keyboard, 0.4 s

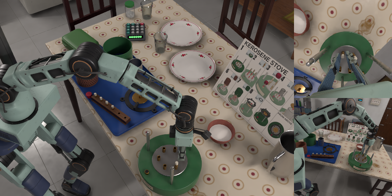R 115 1083 636, 1 100 0, -7 0 -100, 22. Base. Camera 1958, -1 76 65, 100 2 0

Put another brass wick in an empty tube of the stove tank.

> a3 r35 w3
